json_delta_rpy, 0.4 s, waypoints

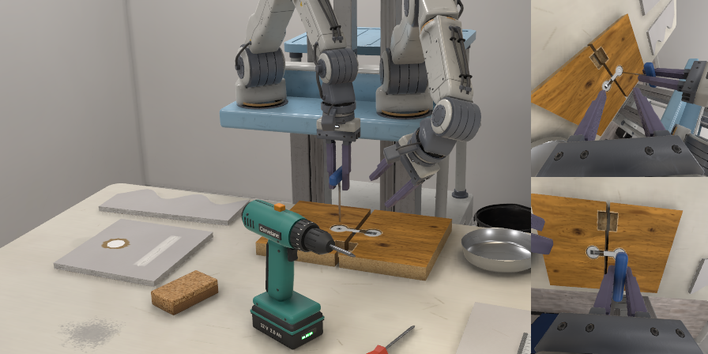R 605 133 127, 1 0 -100, 0 -100 0, 17. L 664 244 149, -36 -61 -71, -35 -61 71, 50. Camera 1993 623 679, -85 -40 -34, -41 91 -5

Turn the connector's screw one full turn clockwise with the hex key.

{"right": {"position": {"x": 6.5, "y": 0.0, "z": -13.8}, "grip": 0.00}, "left": {"position": {"x": 0.1, "y": 0.1, "z": -0.1}}}
